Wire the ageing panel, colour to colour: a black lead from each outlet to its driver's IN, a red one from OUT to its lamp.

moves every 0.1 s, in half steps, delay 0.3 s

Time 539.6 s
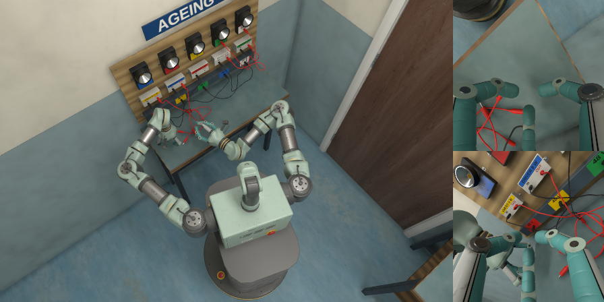C563 R457833454422499562511598515022t500481646i517510646m484510647e559802450 L417859448500600500412500453029t500522633i520489632m480489633e389807386

L538508527
L519504512503502499500
hold
hold
L501496498500500500500
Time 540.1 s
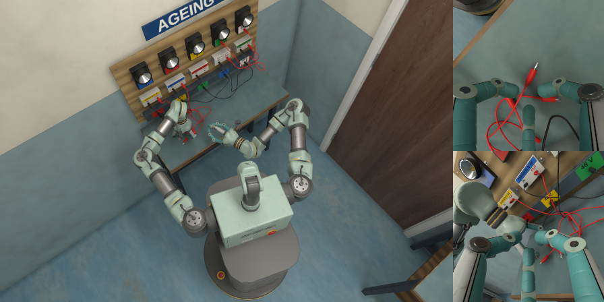C563 R467836453417500556513597520022t500481646i517510646m484510647e568800450 L431863459499600499410499456029t500522633i520489632m480489633e400809396

hold
hold
hold
R501498498
R499498497 L499498496
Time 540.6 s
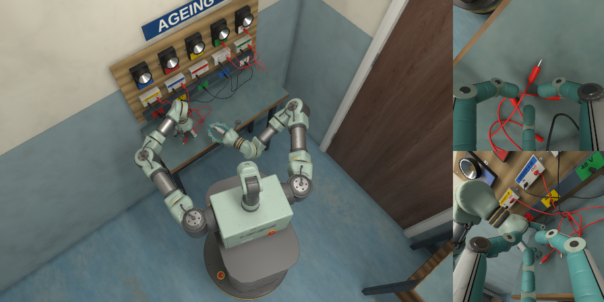C563 R467836453418500557513597520022t500481646i517510646m484510647e567800450 L431863459500600500410500457029t500522633i520489632m480489633e400809396

hold
R499498497 L499498497
hold
hold
hold
L499500496500514500500
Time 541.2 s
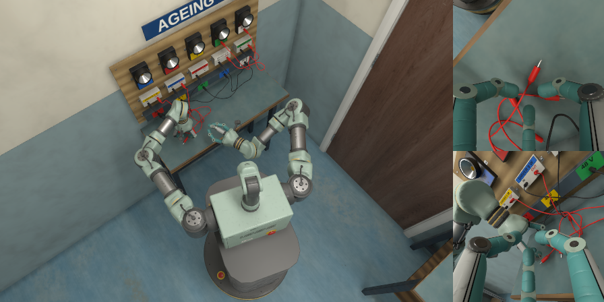C563 R467836453418500557513597520022t500481646i517510646m484510647e567800450 L431863459500600500410500457029t500522633i520489632m480489633e400809396

L499504491500530500500
L495512488500556500500
L492516485500578500500
L491520482500594500500
L491522481500598500500
L491524481500592500500
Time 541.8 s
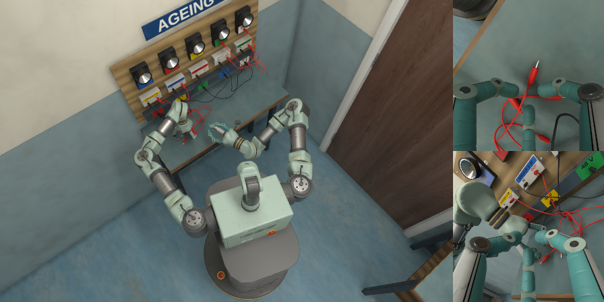C563 R467836453418500557513597520022t500481646i517510646m484510647e567800450 L431865458500600500403500476029t500522633i520489632m480489633e398809395

L493526483500580500500
L495528488500554500500
L498532493500530500500
L501528496
L501520498t500496500i497502501m504502500
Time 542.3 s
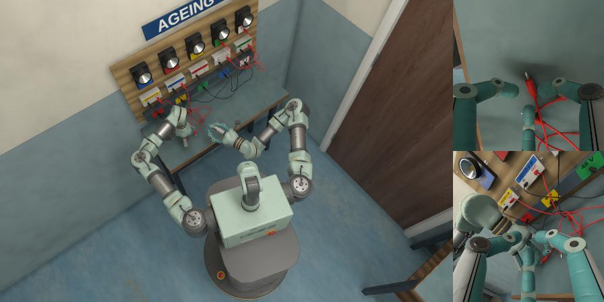C563 R467836453418500557513597520022t500481646i517510646m484510647e567800450 L429870455500600500409500541029t500522633i520489632m480489633e395809392

L501512498m505502500
L501508498t500496500i496502501m505502500
Lt500496500i495503500m505502500
Lt500496500i495503500m505503500
Lt500496500i495503500m505503500
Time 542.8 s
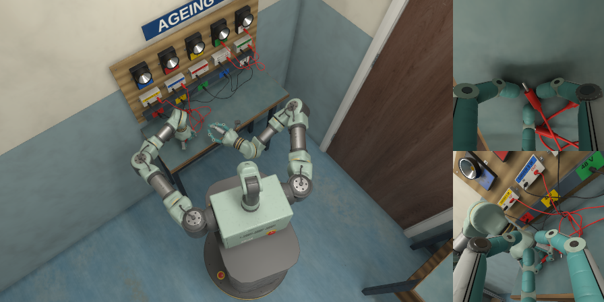C563 R467836453418500557513597520022t500481646i517510646m484510647e567800450 L428875454500600500413500548024t500520633i518490633m482490633e395811392

Lt500502500i495503500m500500499
L501502498t500500499i499501499m501501499
Lt500497498i497502497m503502497
Lt500494497i496502496m506504496
Lt500494497i495503496m507505496
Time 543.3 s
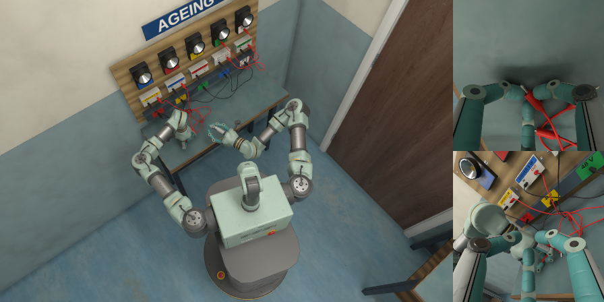C563 R467836453418500557513597520022t500481646i517510646m484510647e567800450 L429876454500600500412500548014t500516633i512493633m487492633e395811392

Li495504497
Lm504504498
Li497504498
L501494496
L501486496
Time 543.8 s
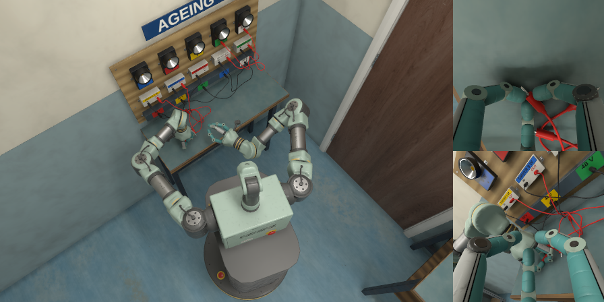C563 R467836453418500557513597520022t500481646i517510646m484510647e567800450 L428876455500600500412500548009t500515632i509494631m490493631e395812392

L503472497500504500500
L503452497500512500500i497504497m503505497
L509436492500530500500
L512424487500550500500
L518418483500574500500
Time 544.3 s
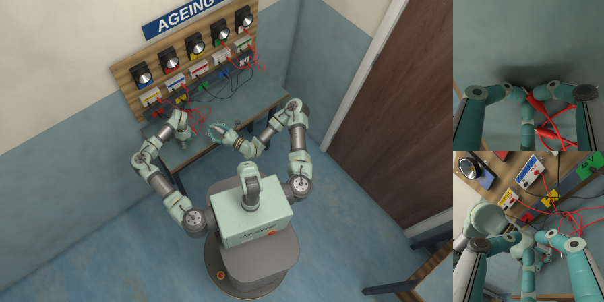C563 R467836453418500557513597520022t500481646i517510646m484510647e567800450 L429874454500600500413500549009t500515632i509494631m490493631e395809392

L521416479500596500500
L524416476500608500500
L527418475500614500500
R494498494503498499500 L528420477500616500500i498505498m503505497
R484498484508496496500 L526424485500618500500e513442500
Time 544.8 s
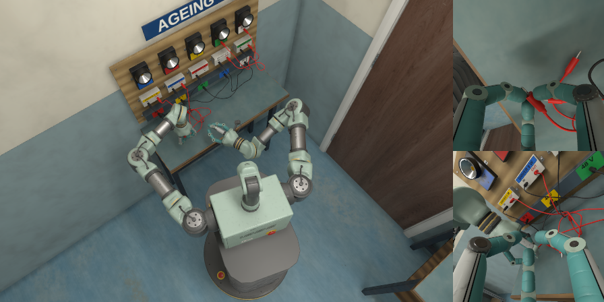C563 R467836453418500557513597520022t500481646i517510646m484510647e567800450 L432858452500600500445500584009t500515632i509494631m490494631e394796391

R469498471513492492500 L520430496500612500500e519450506
R457496457518488489500 L514442509500602500500
R452496453521488488500 L507456517500582500500
R457498457518488489500 L505470518500560500500
R470498470513492492500 L502482515500538500500
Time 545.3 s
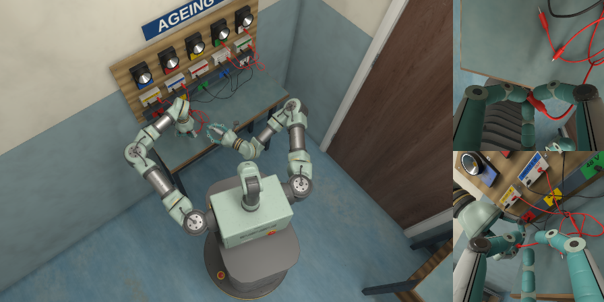C563 R463836450416500554516596525022t500481646i517510646m484510647e562799450 L437842449500600500526500597009t500516632i510494631m490494631e397783391

R485498483 Li499505498m502505498
hold
L503498499
hold
hold
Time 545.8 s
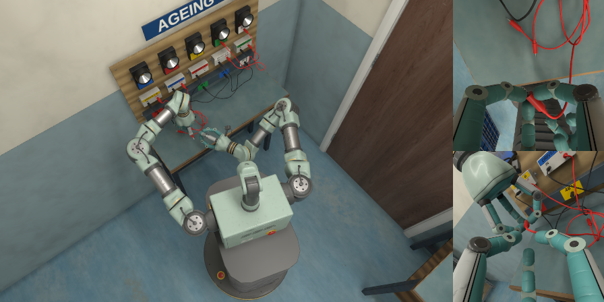C563 R456836444413500548520591536022t500481646i517510646m484510647e554798450 L437838452500600500559500581009t500516632i510495631m490494632e400780392

hold
hold
Lt500494496m501505498
Rt500498500i502501500m498501500
R497490501496508492500t500497500i503501500m497502500
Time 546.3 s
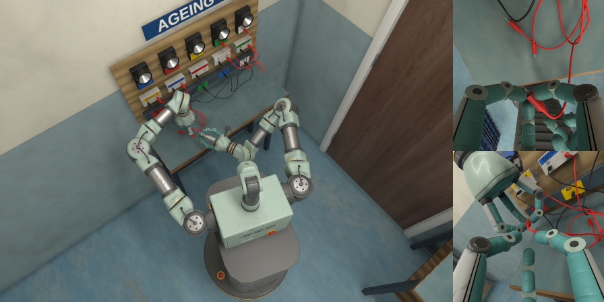C563 R456836444412500548520591535022t500481646i517510646m484510647e554798450 L437838452500600500559500581010t500516632i510495631m490494632e400780392

R493480508491516482500
R479478514490518480500m498501500
R462486520493514483500
R451496522
R448502526
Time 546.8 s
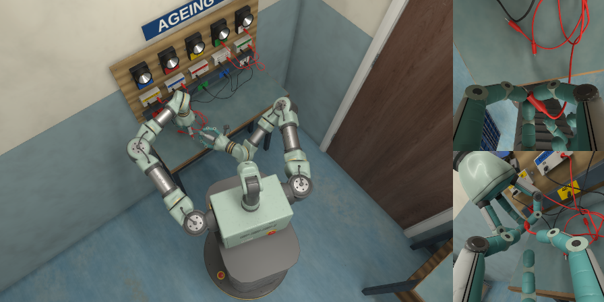C563 R455834445416508554528591530028t500478646i519511646m481511647e552794450 L437838452500600500559500581010t500516632i510495631m490494632e400780392

R455502522
R465500516t500501500i499500500m501499500
R479500508t500505500i496498500m504497500
R488498505
Rt500505500i496498500m505497500
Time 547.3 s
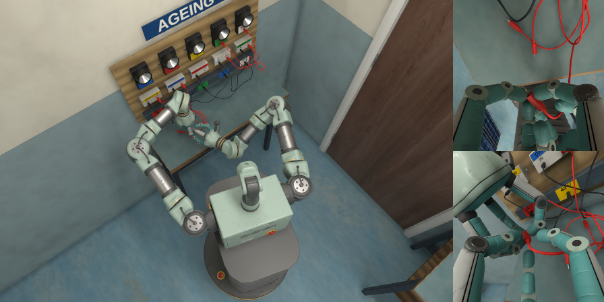C563 R445835450418512556533590528028t500478646i519511646m481511647e544791448 L437838452500600500559500581010t500516632i510495631m490494632e400780392

Rt500505500i496498500m505497500
Rt500505500i496498500m505497500
Rt500505500i496498500m505497499
Rt500505500i496498500m506496499
Rt500500499i496498500m506496499
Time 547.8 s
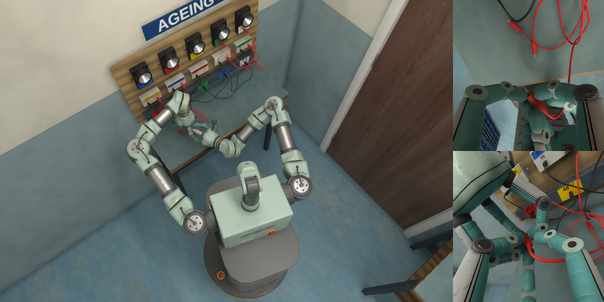C563 R443835451418512556533590528015t500486647i514508647m486508647e543791448 L437838452500600500559500581009t500516632i510495631m490494631e399780392

Rt500499500i495497500m506496499
Ri500500499m507495498
Rt500502499i498499499m503497498
Rt500506497i494497496m507495495 Lt500493495
Rt500508496i490495495m509493494
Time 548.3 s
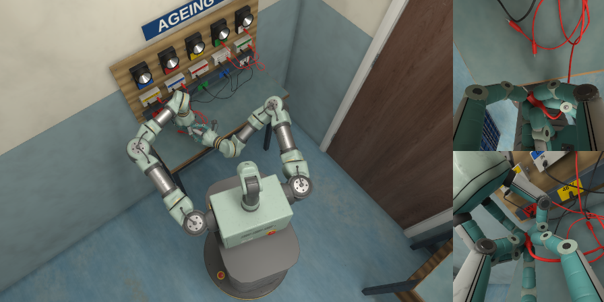C563 R443835451418512556533590528010t500486647i511506647m490507648e543791448 L437838452500600500558500581009t500516632i510495631m490495631e400780392

Lt500494496i499503499m501504499
Ri492496496m508493495 Lt500497498i500502499m500502499
Lt500501500i501500500m499500500
Lt500502500i502499500m498499500
Lt500503500i503499500m497499500
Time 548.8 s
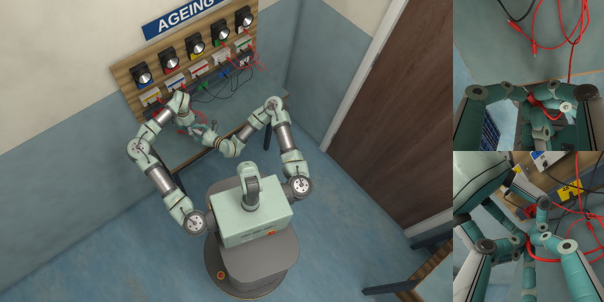C563 R443835451418512556533590528008t500487646i510505646m491507647e543791448 L437837452500600500559500581010t500516632i510495631m490494631e400780392

Lt500504500i504498500m496498500
Lt500507500i507495500m490496501
Li507496501m489495502
Lt500501500i505497501m489495502
Lm492497502
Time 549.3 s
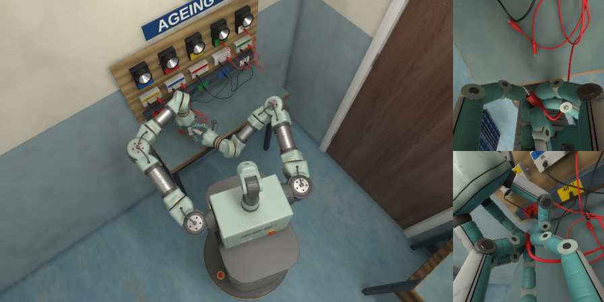C563 R443835451418512556533590528007t500487646i510506646m491507647e543791448 L437838452500600500559500581020t500522632i515492631m487492630e400780392

Li501499501
hold
hold
L497494501m500501501
L491492503
L486482504m502502501
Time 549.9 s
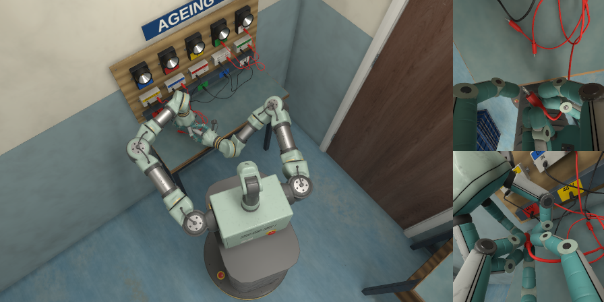C563 R443835451418512556533590528007t500487646i510506646m491507647e543791448 L437838452500600500559500581032t500523632i519489633m476486633e400780392

Ri493495496 L485470502m503502500
L492456491500498500500m503501499
L502446480500492500500
L508462467500474500500m502500499
L504488459500452500500
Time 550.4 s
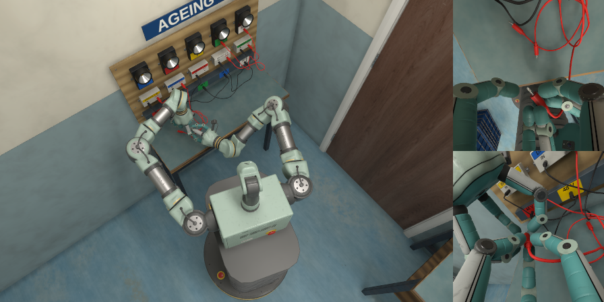C563 R443835451418512556533590528007t500487646i510505646m491506647e543791448 L435834453500600500558500581030t500523632i519489633m479488633e400778391

L492526464500426500500
L481552473500408500500
L471570491500396500500
L467578506500392500500
L465582518500390500500
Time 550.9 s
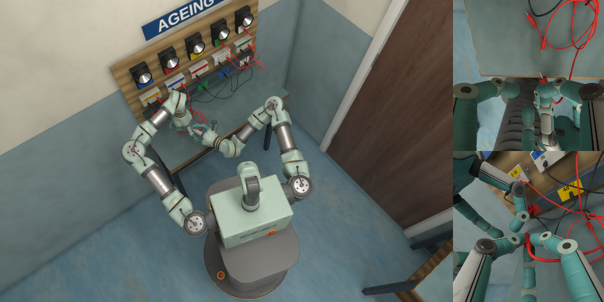C563 R443835451418512556533590528007t500487646i510505646m491506647e543791448 L434833446500600500524499597029t500523632i519489633m480488633e395778388

L464582527500390500500m500501500
Rt500508496i491494495m509492494 L466580529500392500500m499502500
Rt500508496i489493494m508488494 L468580528499396502500
R504490493499500504500t500508496i490494495m503481495 L474570521499412504500m498503500
R514492509494502506500t501509495i490497495m500483496 L487550515497432503500m497503500
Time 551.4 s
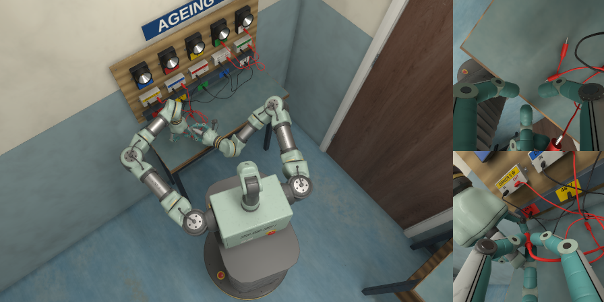C563 R444836453419513557534590528008t500489646i510505646m496513646e543791448 L426850450501600501448500585029t500523632i519489633m483485632e391792388

R537486537489508515500t500504498i493499497m507495496 L494526506499460502500
R556476562484512524500t500497502i502503503m499503502e572514510 Lm499500500
R577470583477518533500t500501502i499501503m503500502e598520510 Lm500499500
R585466596475520538500i498500502m503499501e607522506 Lm501499500
R587466605475520538500t500505500i495498500m506497499e604520501
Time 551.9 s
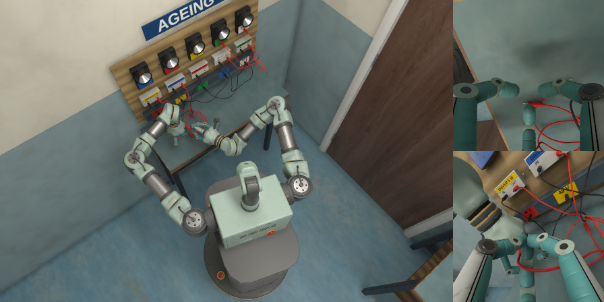C563 R448833457420510559527594522000t500490645i507502645m494503646e549793449 L422861453500600500415500553029t500523632i519489633m479490632e392801389

R583466610478520535500t500506500i493497499m506497499e589512497 L501496498500500500500
R564472596484518524500t500506499e564506495 Le503508503
R538484558t500508499i493497498
R514492523t500505498i492496496m508495496
R501494503t500509496i488493493m513492493
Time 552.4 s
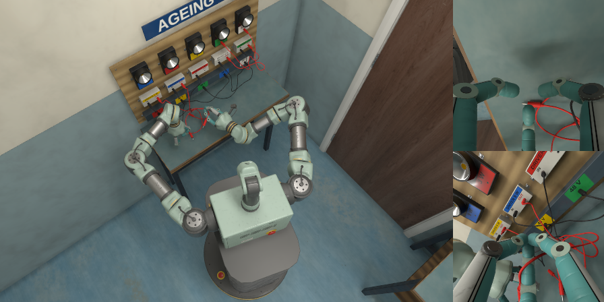C563 R465826479428501569504600503000t500492648i507503649m494504650e570795450 L422861453500600500415500553029t500523632i519489633m480489632e392801389

Rt500513493i483490489m517490489
R501496498t500514493i482490489m518490489
Ri482490489
R503498499t500513493m517490489
hold
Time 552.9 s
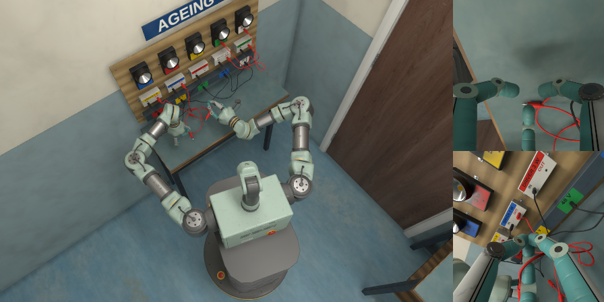C563 R467826482429501571502600502000t500494648i506503649m495504650e572796449 L422861453500600500415500553029t500523632i519489633m480489632e392802389

hold
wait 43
R499506496495500494500
R496518492487500488500
R492538487474500475500
R488554484465500464500
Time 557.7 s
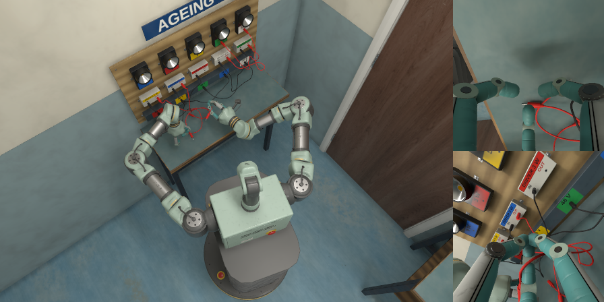C563 R467826482429501571503600502000t500494648i506503649m495504650e572796449 L422861453500600500415500553029t500523632i519489633m480489632e392802389

R485566481457500455500
R485572481452500451500
R486574483449500448500
R488574486449502448500e415414476
R491570489449502448500e412434474
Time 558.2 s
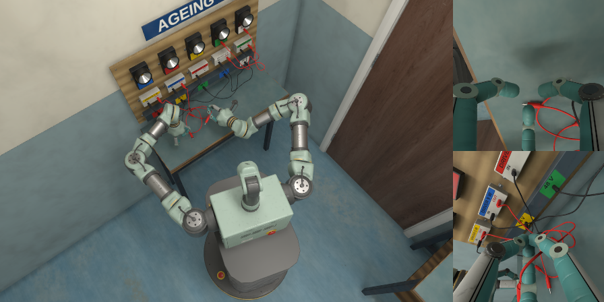C563 R465837480433531567524595481000t500494648i506503649m495504650e564783448 L422861453500600500415500553029t500523632i519489633m480489632e392802389

R494568492452502453500e410450474
R501560496461500463500e430474482
R510554501474500475500e459508498
R519550506485500487500e497542516
R526550510e519564525
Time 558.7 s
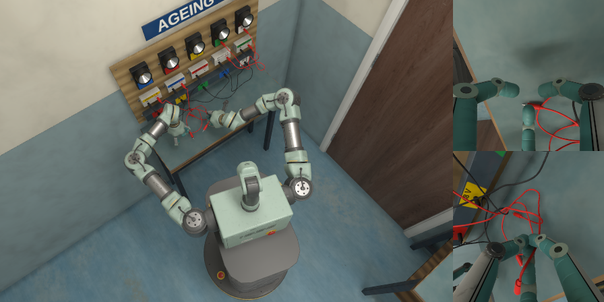C563 R463855477453574548555567450000t500494648i506503649m495504650e547769443 L422861453500600500415500553029t500523632i519489633m480489632e392802389

R527544513e533572527
R528542511e535570523
R520532509e526554517
R515522505t500512493i483490489e512536510
R508510502t500505495i490494492m509494492e503520505
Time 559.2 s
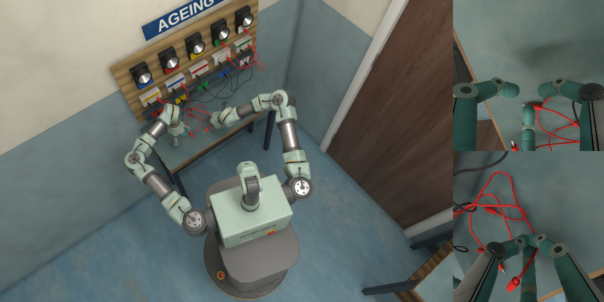C563 R467866479459582540560557444000t500494648i506503649m495504650e550780447 L422861453500600500415500553029t500523632i519489633m480489632e392802389

Rt500492498i504502496m495502496e499510502
Rt500484499i514509498m486508498
Rt500484500i516510499m484510499
Ri514509500m486508500
Rt500496500i506504500m494504500
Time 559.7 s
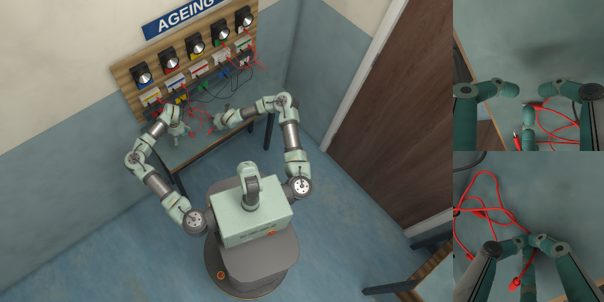C563 R469870480459582541560558444002t500489646i507503646m493504647e552784448 L422861453500600500415500553029t500523632i519489633m480489632e392802389

Ri502501500m499501500
hold
hold
Ri499500500
hold
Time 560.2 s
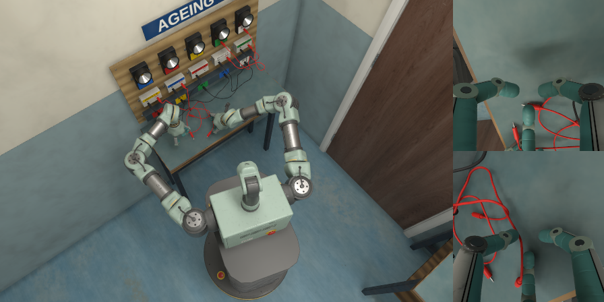C563 R469870480459582541560558444033t500476647i522513646m479513646e552784448 L422861453500600500415500553029t500523632i519489633m480489632e392802389

hold
hold
hold
hold
R503498497
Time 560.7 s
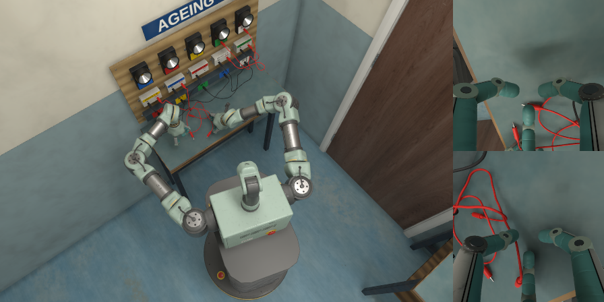C563 R469870480459582541560558444033t500476647i521513646m479512646e552784448 L422861453500600500415500553029t500523632i519489633m480489632e392802389

hold
hold
hold
R506494500e506506502
R513490504e518512503 L503496499
R527480508501500503500e542516505 L515494500500502500500
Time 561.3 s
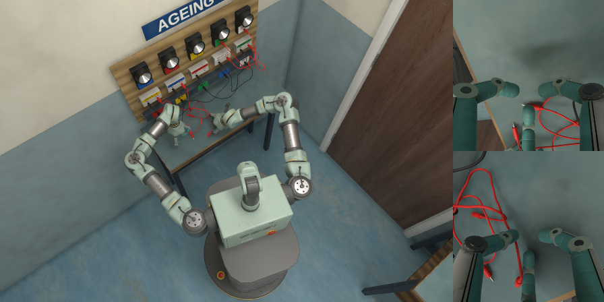C563 R469870480459582541560558444033t500476647i521513646m479512646e553784448 L422861453500600500415500553029t500523632i519489633m480489632e392802389

R543472511505500506500t500501500i501500500e560514504 L532490504500506500500
R560454510513500512500t500504499i497497499m504497499 L563484512500510500500
R571440508523500522500t500504500i498498501m502498500 L594480521500514500500
R577422503533500535500t500504500i497498501m504498500 L625482531500518500500
R575414501544500547500t500500501i499500500m500500501 L641488538500520500500
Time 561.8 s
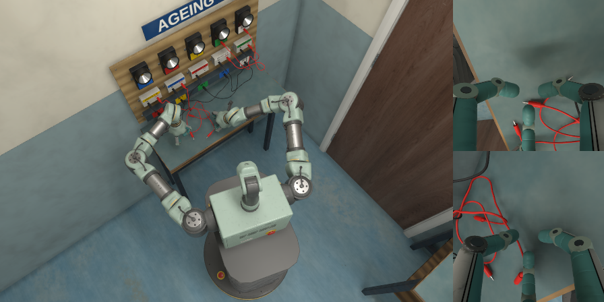C563 R475866482457580543558561446031t500477647i521512646m480512646e562786449 L426860454500600500417500555029t500523632i519489633m480489632e394801391

R570408499551500558500t500504499i495498498m505497499 L637496537500518500500
R563408501558500562500t500501500i499500500m500499500 L621500534500516500500
R554412502558500562500t500504498i496497498m504498498 L592502527502512501500
R545420504555500559500t500499500i500500501m500501500 L564500518
R534436500546498548500 L535498509503504499500
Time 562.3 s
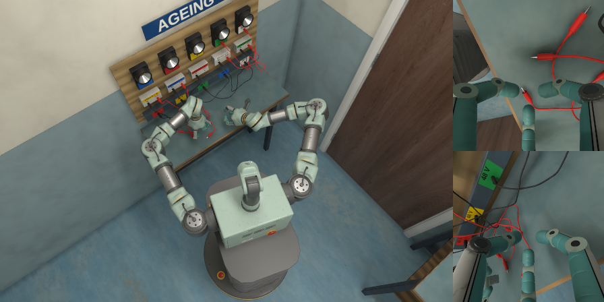C563 R490848484436545562532589469021t500482646i516510646m484509646e594800444 L454858461500600500425500566029t500523632i519489633m480489632e412799404

R523456499533498535500 L514498502501502498500
R511474497519498521500m499500501
R503488499510500509500
hold
hold
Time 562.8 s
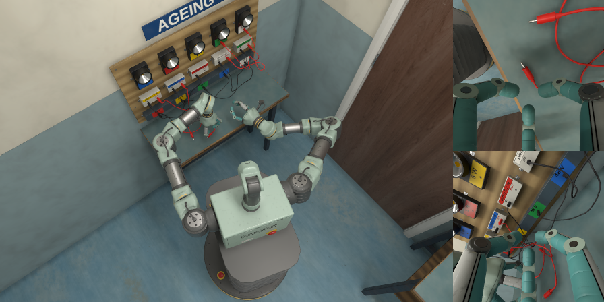C563 R497834485428502569501600499022t500481646i516510647m484510646e607819435 L462859464500600500427500569029t500523632i519489633m480489632e419800408

hold
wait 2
R497498497 L497498495
R494498498
hold
R497496497
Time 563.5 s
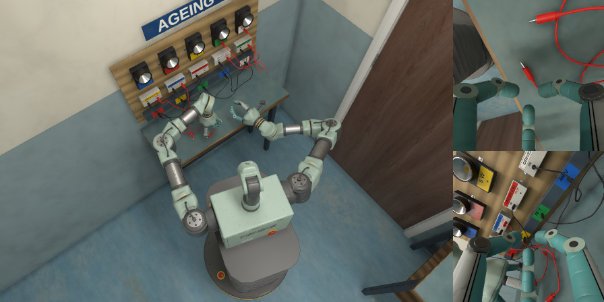C563 R497834485428500569500600500022t500481646i516510647m484510647e607820435 L462859464500600500427500569029t500523632i519489633m480489632e419800408

hold
hold
L497510495
L496524492
L493550487
L492564487
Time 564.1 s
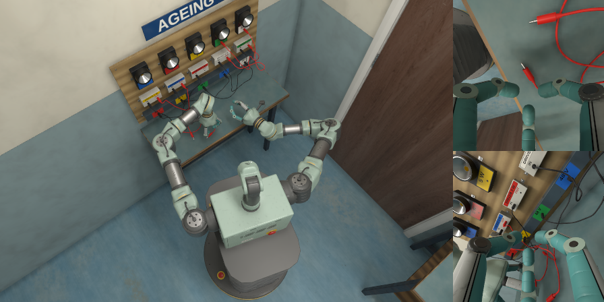C563 R496834485428500569500600500022t500481646i516510647m484510647e607820435 L462859464500600500427500569029t500523632i519489633m480489632e419800408

L493570487500498500500
L495560490
L498544493
L499528496t500496500i496502500m503502500
L499516497t500495500i495502500m504502500
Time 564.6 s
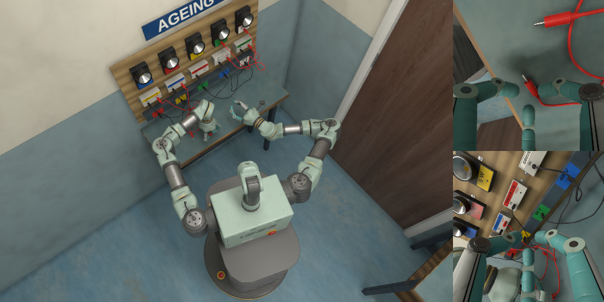C563 R496834485428500569500600500022t500481646i516510647m484510647e607820435 L461872462500600500427500568029t500523632i519489633m480489632e417808407

Li495502500m504502500
L499502497t500496500i495503500m504502500
L499500497i496503500m504502500
Lt500497500i496503500m504502500
Lt500501500i496503500m500501500
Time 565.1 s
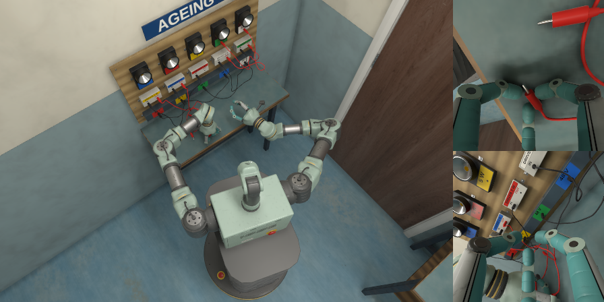C563 R496834485428500569500600500022t500481646i516510647m484510647e607820435 L461876462500600500427500568019t500518632i514491633m484491632e417811407

Lt500500499i499501499m501501499
Lt500498498i497502497m503502497
Lt500495497i495503496m506503496
L499500497t500496499i497502498m504502498
hold
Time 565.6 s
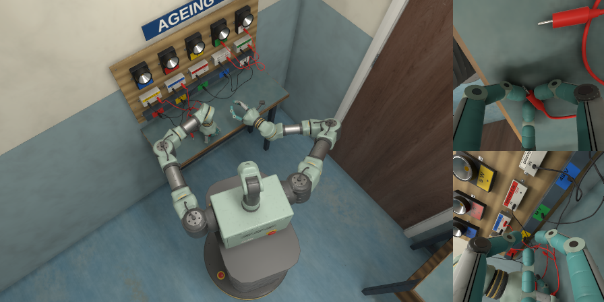C563 R496834485428500569500600500022t500481646i516510647m484510647e607820435 L461876462500600500427500568013t500517632i511494632m487493632e417811407

Li498503499m500502500
Lt500496498i498504498m501503499
L499494497t500495498i496505497m502503499
L499486497t500495497m503503498
L497468497500506500500t500494497m503504498
L495446494500514500500i497504498m502503499
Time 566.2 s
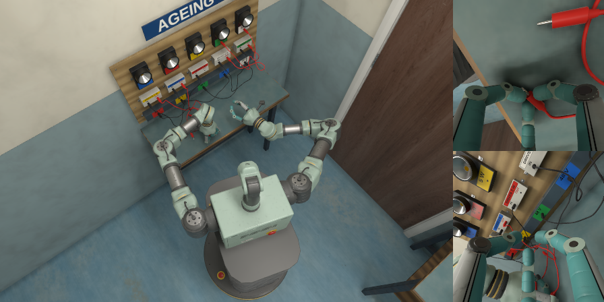C563 R496834485428500569500600500022t500481646i516510647m484510647e607820435 L461876462500600500427500568010t500516632i509494631m490494631e417811407

R494496492 L486422491500534500500t500496498i498504499m501502500
R488498486503498499500 L479402487500558500500i498504498
R472498470506494495500 L467390483500582500500m501503499
R453502450511492491500 L460382481500602500500e473416479
R434502431516488488500 L449386476500616500500
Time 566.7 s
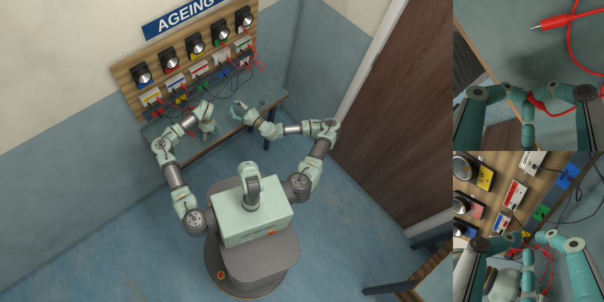C563 R496833484428500569500600501022t500481646i516510647m484510647e607820435 L459865461500600500439500579010t500516632i509494632m490494632e415803406

R419502416519486485500 L441396469500622500500t500494497i498505497m502503498
R412502407522484484500 L432418464500618500500t500494496i497506496m503504497
R407502402522482484500e414510534 L426440462500608500500
R405502401524482484500 L430462470498588499500
R405504403524482484500 L441478480498564499500m502504498
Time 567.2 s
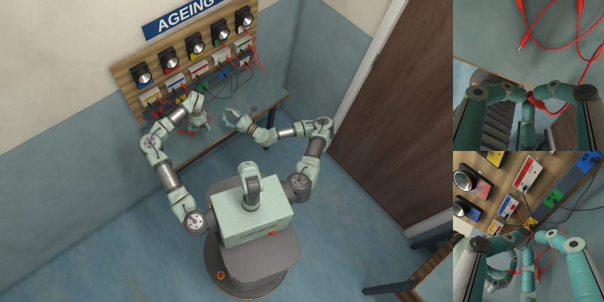C563 R482834471422499563508599512022t500481646i516510647m484510647e597823440 L449842456500600500516500599009t500515632i509494632m490494631e407785399

R412502407522484484500 L461490490497540501500i497506497
R419502416519484485500 L480494496
R436500430516488488500
R454500448511490491500
R472498468508494494500 L501498496502500501500
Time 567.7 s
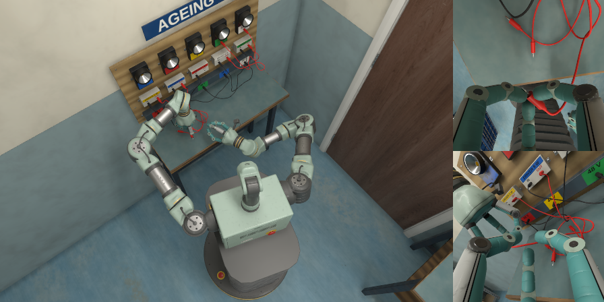C563 R464836452415499553516595528022t500481646i516510647m484510647e580825445 L437838453500600500557500582009t500516632i509494631m490494631e400780393

hold
hold
hold
hold
hold
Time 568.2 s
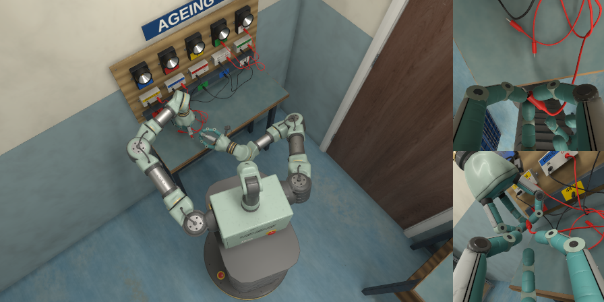C563 R456836444412500548520591536022t500481646i516510647m484510647e568826447 L437838452499600500559500581009t500516632i509495631m490494631e400779392

Li498506498m501504499
R503498497 L503498499
L504498499
hold
R503498499
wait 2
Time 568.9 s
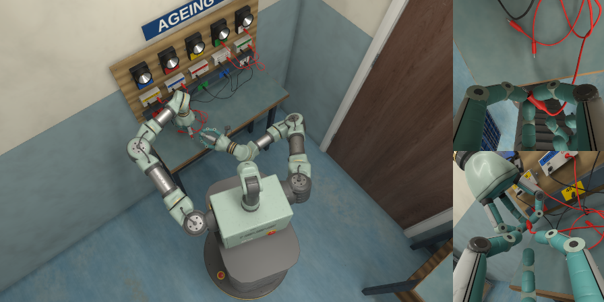C563 R456836444412500548520591536022t500481646i516510647m484510647e569826447 L437838453499600500558500581009t500516632i509495632m490494632e400779393

R498492508495506490500t500498500i502501500m499501500e487470508
R491488516489510482500
R474486523490510480500
R458490527m499500500
R448494526
